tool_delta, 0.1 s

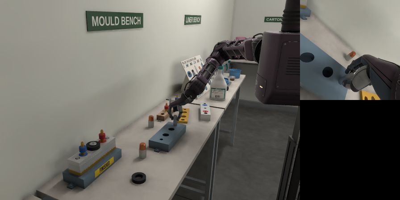R 129 478 1149, -1 100 2, -85 -2 52, 17, tips 13 23 104, 21 50 105, 5 56 105, -9 36 47, -18 35 43. Base. Camera 559, 0 32 95, 100 0 0

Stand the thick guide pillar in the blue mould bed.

R500500492500500500515t500494500i500511500m500506500r500499504l500499504 B500500500
